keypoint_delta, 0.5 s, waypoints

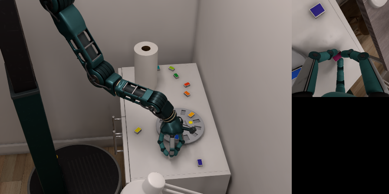R 105 1216 947, 0 89 -46, -87 -23 -44, 14, tips 0 -18 152, 9 5 148, -16 9 152. Base. Camera 1255, 0 69 73, 100 0 0

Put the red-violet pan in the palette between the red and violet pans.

R464457532537498524573507522t500506498i500500500m507496497 B500500500
